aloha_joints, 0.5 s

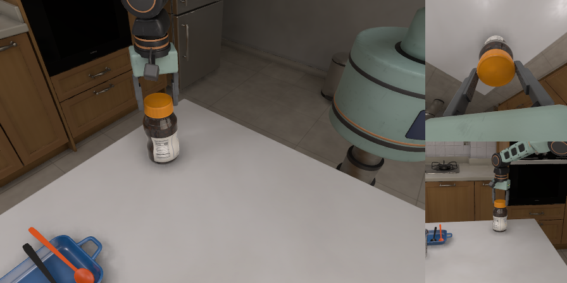R joints 65 66 -40 63 40 63 66, 109 -701 157, 0 -1 -100, 17 -99 0, 64. Torso joints 304. Camera 657 -669 521, -74 13 -66, 14 99 3
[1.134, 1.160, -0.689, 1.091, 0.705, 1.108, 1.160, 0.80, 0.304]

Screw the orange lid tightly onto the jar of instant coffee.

[1.087, 1.249, -0.823, 1.082, 0.871, 1.143, 2.004, 0.67, 0.304]
